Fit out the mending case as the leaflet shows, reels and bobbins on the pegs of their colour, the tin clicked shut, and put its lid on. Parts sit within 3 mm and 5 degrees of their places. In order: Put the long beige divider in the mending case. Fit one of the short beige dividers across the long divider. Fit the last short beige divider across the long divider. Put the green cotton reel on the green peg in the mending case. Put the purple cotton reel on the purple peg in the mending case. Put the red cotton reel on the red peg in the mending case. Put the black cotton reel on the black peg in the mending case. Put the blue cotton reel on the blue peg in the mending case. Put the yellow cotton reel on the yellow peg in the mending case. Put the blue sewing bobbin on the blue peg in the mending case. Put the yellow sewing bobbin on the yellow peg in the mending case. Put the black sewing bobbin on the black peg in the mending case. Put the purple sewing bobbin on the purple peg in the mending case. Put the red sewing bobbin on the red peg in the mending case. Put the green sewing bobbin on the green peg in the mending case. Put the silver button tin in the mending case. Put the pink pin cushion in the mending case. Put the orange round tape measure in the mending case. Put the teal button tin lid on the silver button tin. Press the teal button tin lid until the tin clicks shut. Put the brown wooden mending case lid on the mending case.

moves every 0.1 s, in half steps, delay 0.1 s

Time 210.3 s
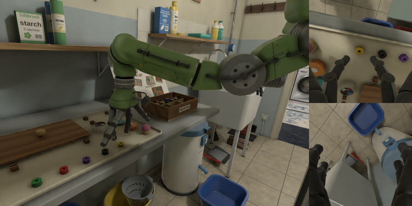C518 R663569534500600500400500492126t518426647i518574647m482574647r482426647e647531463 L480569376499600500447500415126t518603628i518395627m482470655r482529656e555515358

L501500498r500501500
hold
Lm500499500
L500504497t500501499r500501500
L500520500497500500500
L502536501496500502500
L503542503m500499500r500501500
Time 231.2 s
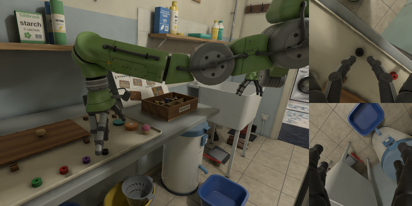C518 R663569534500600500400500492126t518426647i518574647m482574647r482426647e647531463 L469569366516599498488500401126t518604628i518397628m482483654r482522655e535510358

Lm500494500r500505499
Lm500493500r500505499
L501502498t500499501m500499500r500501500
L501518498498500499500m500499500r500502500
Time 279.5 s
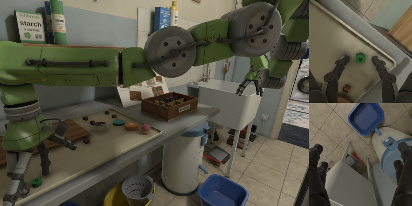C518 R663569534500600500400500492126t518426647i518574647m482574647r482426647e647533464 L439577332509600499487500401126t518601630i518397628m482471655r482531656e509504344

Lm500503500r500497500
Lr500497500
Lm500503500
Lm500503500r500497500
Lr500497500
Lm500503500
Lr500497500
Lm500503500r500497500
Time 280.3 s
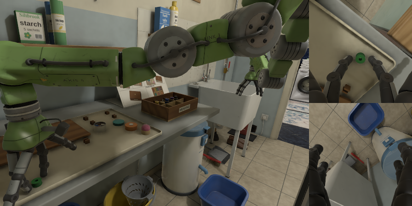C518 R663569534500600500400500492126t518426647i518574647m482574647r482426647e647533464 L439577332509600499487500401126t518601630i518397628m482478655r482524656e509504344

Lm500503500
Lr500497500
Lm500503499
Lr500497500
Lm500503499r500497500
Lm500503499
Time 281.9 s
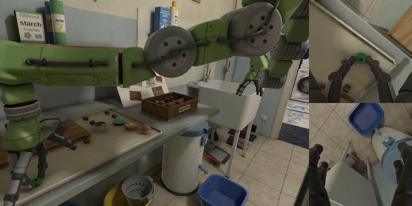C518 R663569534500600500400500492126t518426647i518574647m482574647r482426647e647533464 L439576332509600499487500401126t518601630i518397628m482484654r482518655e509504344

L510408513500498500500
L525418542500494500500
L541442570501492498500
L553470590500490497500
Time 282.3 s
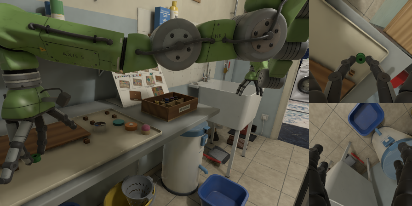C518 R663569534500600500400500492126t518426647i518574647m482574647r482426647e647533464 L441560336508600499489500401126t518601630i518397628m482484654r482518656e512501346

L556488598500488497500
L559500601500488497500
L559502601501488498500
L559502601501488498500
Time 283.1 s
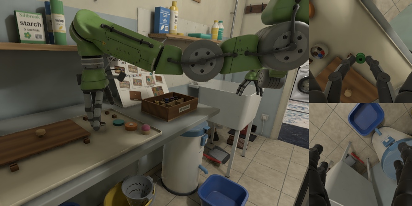C518 R663569534500600500400500492126t518426647i518574647m482574647r482426647e647533464 L463556377508600500505500400126t518601630i518397628m482484654r482518656e532509362

L558502600501488498500
L556500598501488498500e526502529
L556500598501488498500e521502531
L556498598501488498500e517504532
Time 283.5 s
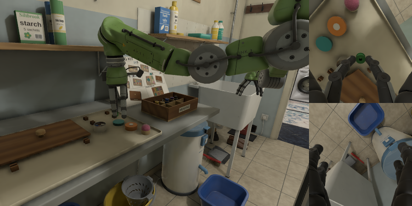C518 R663570534500600500400500492126t518426647i518574647m482574647r482426647e647532463 L474556398508600500514499401126t518601630i518397628m482484654r482518656e538511368

L559500598501488498500e515510533
L556498598503488500500e512508536
L556500598503488500500
L556498598503488500500
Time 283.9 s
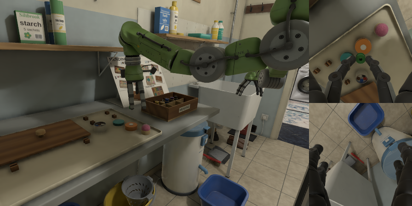C518 R663570534500600500400500492126t518426647i518574647m482574647r482426647e647533464 L486556419508600501522499403126t518601630i518397628m482484654r482518656e542512375

L556500598501488498500
L556500598501488498500
L555498597503488500500
L555498597503488500500
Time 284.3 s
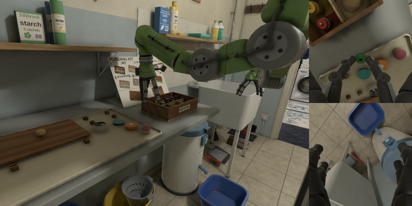C518 R663570534500600500400500492126t518426647i518574647m482574647r482426647e647533464 L497556440509600501531499405126t518601630i518397628m482484654r482518656e543513385

L555498597503488500500
L555498597503488500500
L555498597503488500500
L555500594503488500500
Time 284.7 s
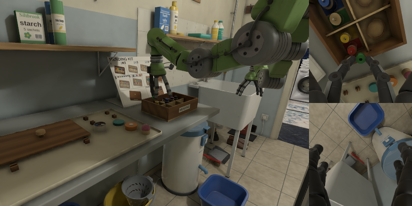C518 R663570534500600500400500492126t518426647i518574647m482574647r482426647e647533464 L509556461508600502539499408126t518601630i518397628m482484654r482518656e544513397

L550504588503488500500
L534516559
L517528527
L505524504
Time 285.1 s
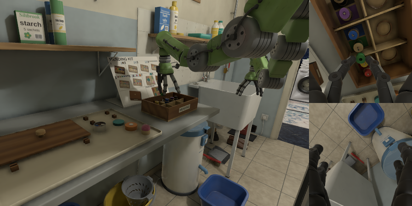C518 R663570534500600500400500492126t518426647i518574647m482574647r482426647e647533463 L518558479508600503546499411126t518601630i518397628m482484654r482518656e546509408

hold
hold
hold
hold
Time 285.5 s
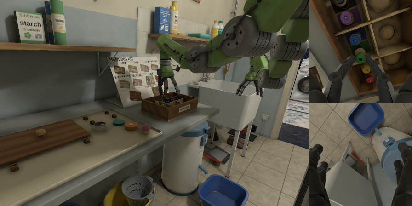C518 R663570534500600500400500492126t518426647i518574647m482574647r482426647e647533463 L519561480508600504546500411126t518601630i518397628m482484654r482518656e546511408

hold
hold
L498498496
hold
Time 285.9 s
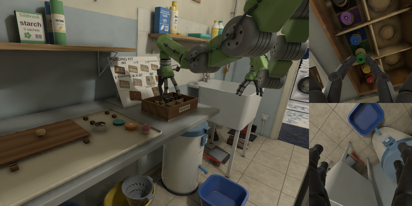C518 R663570534500600500400500492126t518426647i518574647m482574647r482426647e647533463 L519561480508600504546500411126t518601630i518397628m482484654r482518656e546511408

L499498494
hold
hold
L500504497
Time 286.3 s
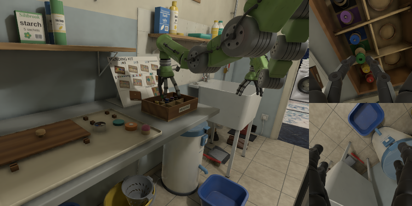C518 R663570534500600500400500492126t518426647i518574647m482574647r482426647e647533463 L519561480508600504546500411126t518601630i518397628m482484654r482518656e546511408

L500508497
L501510496
L501510496
L501512496
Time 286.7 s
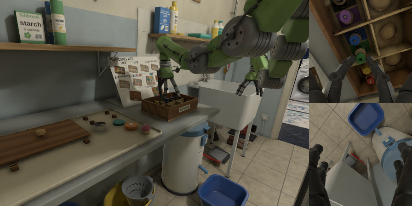C518 R663570534500600500400500492126t518426647i518574647m482574647r482426647e647533463 L519563480508600504546500411126t518601630i518397628m482484654r482518656e546511408

L500514497
L500514497
L500514497
L501510496
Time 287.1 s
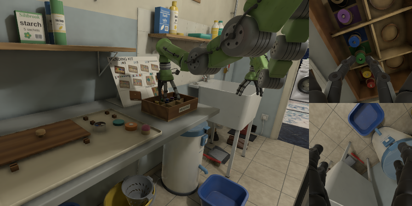C518 R663570534500600500400500492126t518426647i518574647m482574647r482426647e647533463 L519566480508600504546500411126t518601630i518397628m482484654r482518656e546512408

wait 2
L500498497
Lm500499500r500502500
Lm500498500
Lm500499500r500501500
Lm500499500r500501500
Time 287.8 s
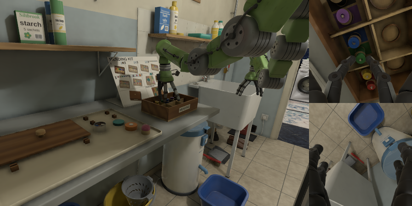C518 R663570534500600500400500492126t518426647i518574647m482574647r482426647e647533463 L519567480508600504546500411126t518601630i518397628m482483654r482519656e546513407

Lm500499500
hold
Lr500501500
Lm500499500
hold
Lr500501500
Lm500499500
hold
Lr500501500
L500494497m500499500
L500478497r500501500
L496460492m500499500r500501500
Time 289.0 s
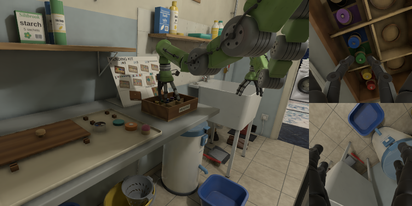C518 R663570534500600500400500492126t518426647i518574647m482574647r482426647e647533463 L519567480508600504546500411126t518601630i518397628m482480654r482521656e546513407

L477452468500504500500m500499500
L452456442500508503500r500501500
L433474421500512503500m500499500
L425492412497516503500r500501500
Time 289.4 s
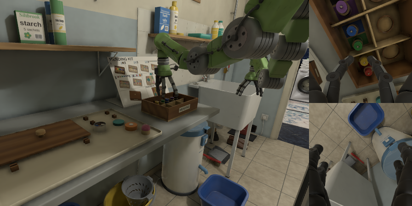C518 R663570534500600500400500492126t518426647i518574647m482574647r482426647e647533463 L514559475507600504543501410126t518601630i518397628m482479654r482522656e545512404

L420500408496516502500m500499500
L420500408497516503500r500501500
L422500410497516503500m500499500
L423502408496516505500r500501500
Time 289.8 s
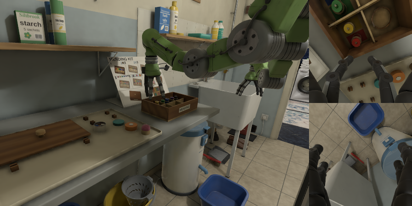C518 R663570534500600500400500492126t518426647i518574647m482574647r482426647e647533464 L498557457506600503533501406126t518601630i518397628m482478654r482523656e540514395

L423500408496516505500m500499500
L423500408497516503500r500501500
L422500410499516504500m500499500
L420502408499516504500r500501500e473490467
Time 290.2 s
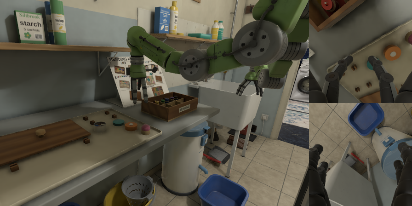C518 R663570534500600500400500492126t518426647i518574647m482574647r482426647e647533464 L483558438504600502522501402126t518601630i518397628m482477654r482524656e535514387

L422500410497516503500m500499500e471486469
L424502409497516503500r500501500e469488472
L426514413499514504500m500499500e469496472
L433526421499510504500r500501500
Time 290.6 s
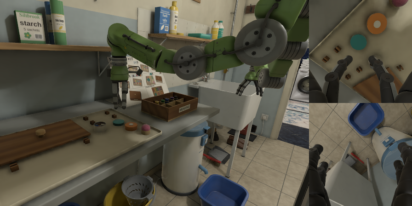C518 R663569534500600500400500492126t518426647i518574647m482574647r482426647e647532463 L466558420502600501510500401126t518601630i518397628m482477654r482525656e529512380

L450532441497506503500m500499500
L468530460r500501500
L485520480m500499500
Lr500501500
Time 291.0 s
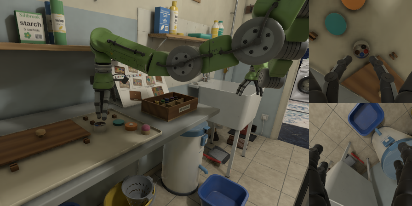C518 R663569534500600500400500492126t518426647i518574647m482574647r482426647e647532463 L455564407501600500505500400126t518601630i518397628m482476654r482526656e525512375

Lm500499500
Lr500501500
Lm500499500
Lr500501500
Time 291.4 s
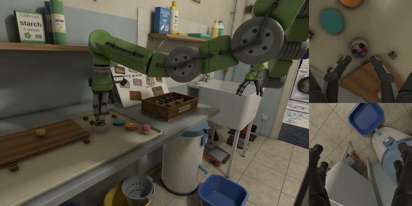C518 R663570534500600500400500492126t518426647i518574647m482574647r482426647e647532463 L455565406500600499505499400126t518601630i518397628m482475654r482527656e524513375

Lm500499500
Lm500498500r500502500
Lm500497500r500503500
hold
Lm500497500r500503500
Lm500497500r500503500
Lm500497500r500503500
Lm500497500r500503500
Lm500497500r500503500
Lm500497500r500503500
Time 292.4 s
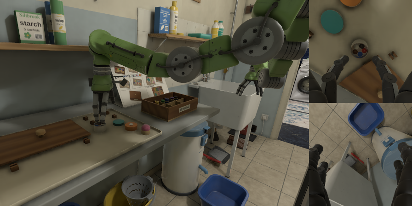C518 R663570534500600500400500492126t518426647i518574647m482574647r482426647e647532463 L455565406500600499505499400126t518601630i518397628m482468654r482534656e525513375

Lm500497500r500503500
Lm500497500r500503500
Lm500497500r500503500
L501506498m500497500r500503500
L500518500t500501499m500497500r500503500
L502530501503500500500m500497500r500503500
L500540503m500497500r500503500
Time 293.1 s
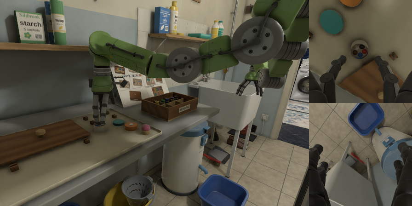C518 R663570534500600500400500492126t518426647i518574647m482574647r482426647e647532463 L455567406500600499505499400126t518601630i518397628m482463654r482538656e525513375

L500540500m500497500r500503500
L500530500m500497500r500503500
L501518498t500499501m500497500r500503500
L501508498m500497500r500503500
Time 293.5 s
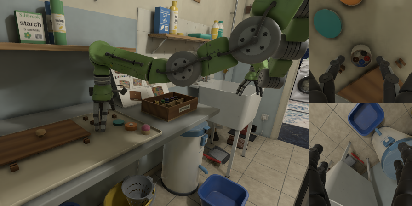C518 R663569534500600500400500492126t518426647i518574647m482574647r482426647e647532463 L455575407501600500505500400126t518602629i518397628m482460654r482542656e525516375

Lm500497500
Lt500501500m500497500r500502500
Lt500501499m500497500
Lt500503498m500499500
Lt500502498m500503500r500497500
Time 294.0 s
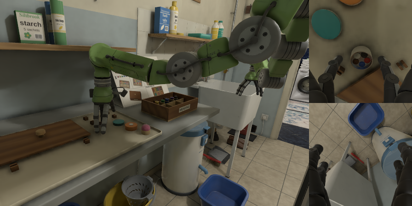C518 R663570534500600500400500492126t518426647i518574647m482574647r482426647e647532463 L455576407500600501505501400126t518602630i518397628m482455654r482545656e525516375

Lt500502498m500503500
Lm500503500
Lt500501499m500503500r500497500
Lm500503500r500497500
Lm500503500r500497500
Lm500503500r500497500
Lm500503500r500497500
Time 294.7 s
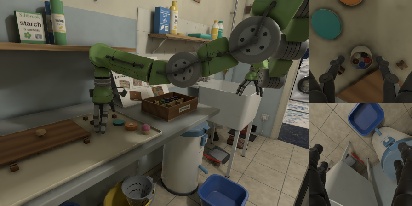C518 R663570534500600500400500492126t518426647i518574647m482574647r482426647e647532463 L455576407500600501505500400126t518605627i518397628m482462654r482539656e525516375

Lm500503500r500497500
Lm500503500r500497500
Lm500503500r500497500
Lm500503500r500497500
Lt500499501m500506500r500494500
Lm500506500r500494500
Lm500506500r500494500
Lm500506499r500494500
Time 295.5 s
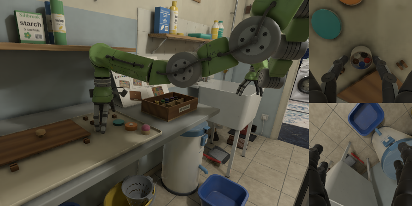C518 R663570534500600500400500492126t518426647i518574647m482574647r482426647e647532463 L455576407500600500505500400126t518604628i518397628m482469654r482532656e525516375

Lm500506499r500494499
hold
Lm500506499
Lr500495500
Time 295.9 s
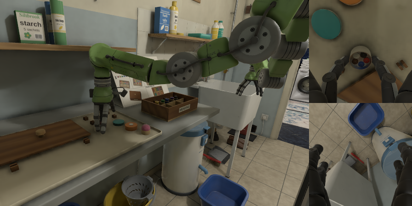C518 R663570534500600500400500492126t518426647i518574647m482574647r482426647e647532463 L455576407500600500505500400126t518604628i518397628m482471654r482530656e525516375

hold
Lr500494500
Lm500505500
hold
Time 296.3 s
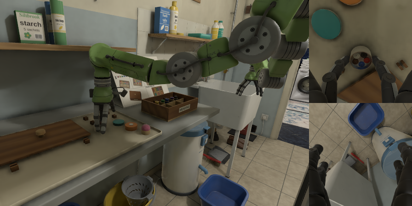C518 R663570534500600500400500492126t518426647i518574647m482574647r482426647e647532463 L455576407500600501505500400126t518604628i518397628m482472654r482531656e525516375

hold
hold
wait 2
L500478497
L501454498
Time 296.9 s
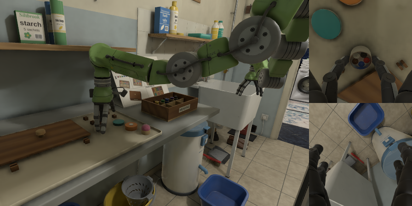C518 R663570534500600500400500492126t518426647i518574647m482574647r482426647e647532463 L455576407500600500505500400126t518604628i518397628m482471654r482530656e525516375

L506422502
L518406507
L544414526
L574444543
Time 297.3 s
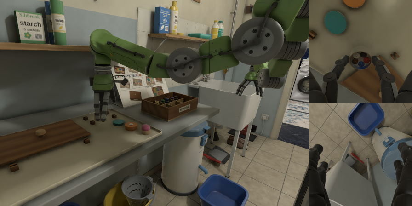C518 R663569534500600500400500492126t518426647i518574647m482574647r482426647e647532463 L456562408500600501505501400126t518604628i518397628m482471655r482530656e525512375

L594472556498498499500
L600490561
L601498563500498497500
L603500561
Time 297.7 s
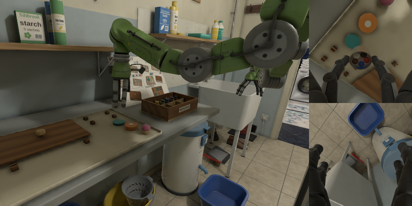C518 R663570534500600500400500492126t518426647i518574647m482574647r482426647e647532463 L473554419499600500506500400126t518604628i518397628m482471655r482530656e535513378

L603500561500498497500
L603500561e546500510
Re500498500 L603500561501498498500e544494510
L603500561501498498500e540498512
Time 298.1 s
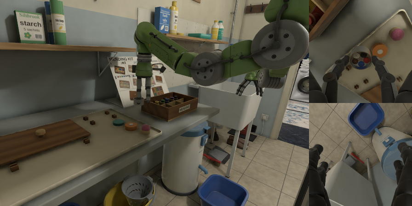C518 R663570534500600500400500492126t518426647i518574647m482574647r482426647e647532463 L493554432499600500507500400126t518604628i518397628m482471655r482530656e546515380

L601500560e534500515
L598500560501498498500e532498518
L589514553e527506517
L574526543e521514515
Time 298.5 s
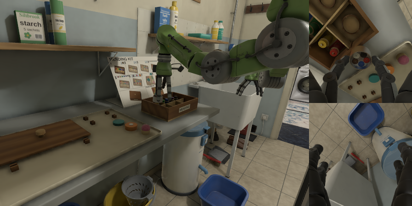C518 R663570534500600500400500492126t518426647i518574647m482574647r482426647e647532463 L514555445499600500509500400126t518604628i518397628m482471655r482530656e554515383

L543538523
L516540508
L501528498
hold
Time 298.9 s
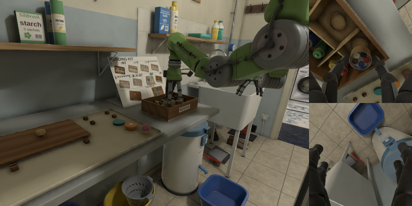C518 R663570534500600500400500492126t518426647i518574647m482574647r482426647e647533463 L524562452500600500509500400126t518604628i518397628m482471655r482530656e557518384

hold
hold
L500516497
L498534496
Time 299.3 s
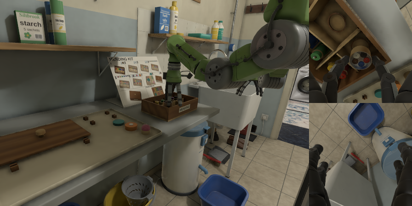C518 R663570534500600500400500492126t518426647i518574647m482574647r482426647e647533463 L524563452500600500509500400126t518604628i518397628m482471655r482530656e557519384

L498544496
L500542497
L500532497
L500518497
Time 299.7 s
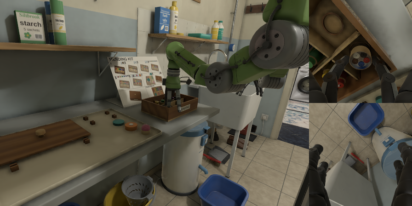C518 R663570534500600500400500492126t518426647i518574647m482574647r482426647e647533463 L524571452500600500509500400126t518604628i518397628m482471655r482530656e557523383

L500506497
hold
hold
hold
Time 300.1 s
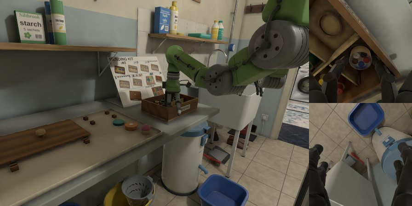C518 R663570534500600500400500492126t518426647i518574647m482574647r482426647e647533463 L524574452500600500509500400126t518604628i518397628m482471655r482530656e557524383

Lt500501499m500503500r500497500
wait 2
Lm500497500r500502500
Lm500499500r500501500
Lm500499500
Lm500499500r500501500
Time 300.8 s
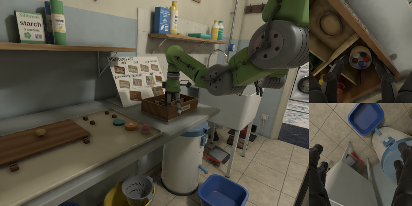C518 R663570534500600500400500492126t518426647i518574647m482574647r482426647e647533463 L524574452500600500509500400126t518605627i518397628m482469655r482532656e557524383

L500500497
hold
Lm500499500r500501500
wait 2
L500486497m500499500r500501500
L500472497
L501458498
L503450497m500499500r500501500
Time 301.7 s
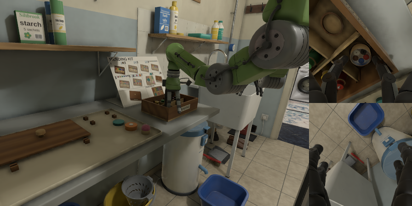C518 R663570534500600500400500492126t518426647i518574647m482574647r482426647e647533463 L524570452500600501509501400126t518605627i518397628m482468655r482533656e557523383

L500452497
L500464497
L500480497m500499500r500501500
hold
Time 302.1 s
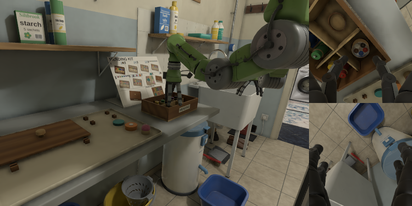C518 R663570534500600500400500492126t518426647i518574647m482574647r482426647e647533463 L524562452500600501509501400126t518605627i518397628m482467655r482533656e557520384

hold
Lm500499500r500501500
L500498497t500496503m500492498r500508498
L500488497
L500478497t500496502m500492498r500508498
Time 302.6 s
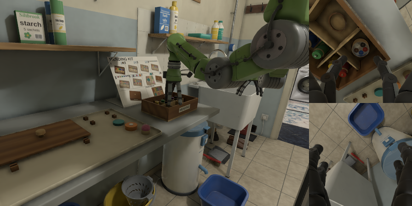C518 R663570534500600500400500492126t518426647i518574647m482574647r482426647e647533463 L524562452500600500509500400126t518603629i518397628m482464654r482537655e557519384

L500474497t500497501m500493497r500508497
L500476497t500498501m500493497r500507497
L500482497m500493497r500507497
Lm500493497r500507497
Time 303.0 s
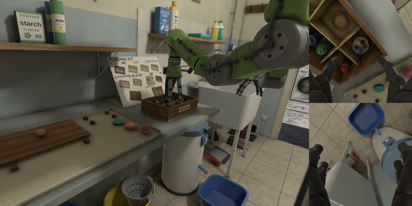C518 R663570534500600500400500492126t518426647i518574647m482574647r482426647e647533463 L524557452500600501509501400126t518599631i518397628m482455651r482546652e556517385

Lm500495497r500507496
Lm500498497
Lt500498501i500502501m500502498r500501498
Lt500487509i500542522m500535495r500465496
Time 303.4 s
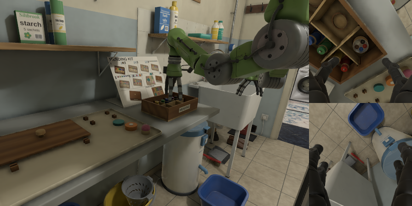C518 R663570534500600500400500492126t518426647i518574647m482574647r482426647e647533463 L524556452500600500509500400126t518599631i518397628m482451647r482552648e556516385

Lt500454520i500603514m500574466r500423468
Lt500422515i500633466m500580425r500415425
Lt500418500i500601403m500542395r500454393
Lt500445489i500523378m500510384r500487380
